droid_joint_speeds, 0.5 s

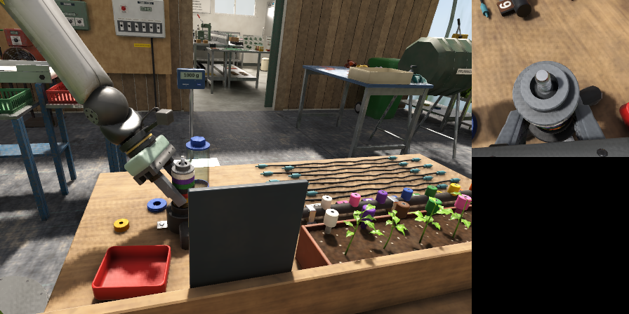R joints 26 48 6 101 20 -10 -23, 666 -243 80, 60 -24 -76, -37 -93 0, 41. Torso joints 523. Camera 638 -741 397, 24 87 -42, 97 -24 6

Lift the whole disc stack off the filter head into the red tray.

[-0.02, -0.07, -0.03, 0.02, 0.01, 0.05, 0.00, 0.67, 0.000]
